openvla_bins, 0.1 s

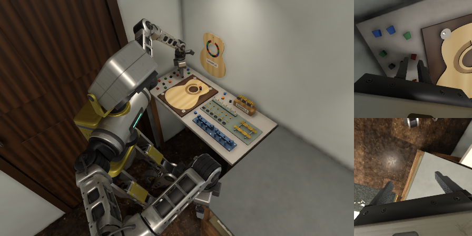R 93 267 723, 8 65 76, 31 -74 60, 110. L 31 -306 1472, 7 65 76, 19 74 -65, 25. Base. Camera 950, -8 -65 -76

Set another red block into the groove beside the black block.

128 128 128 128 128 128 255 128 131 132 128 128 128 58 128 128 128
